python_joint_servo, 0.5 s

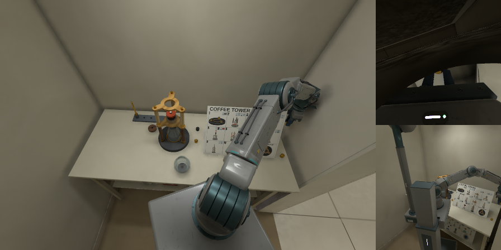R joints 50 71 -35 55 35 61 45, 351 -625 146, -3 -4 -100, -82 58 -1, 21. Torso joints 597. Base. Head -19 52. Camera -6 124 862, 58 -20 -79, -33 -94 0
arm.servo_j([0.868, 1.245, -0.604, 0.952, 0.608, 1.064, 0.794])
arm.gripper.move(0.021)
torso.move(0.597)
base.move(0.000, 0.000, 0.000)
head.move(-0.338, 0.903)

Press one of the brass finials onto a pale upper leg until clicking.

arm.servo_j([0.846, 1.134, -0.615, 0.978, 0.534, 1.106, 0.665])
arm.gripper.move(0.000)
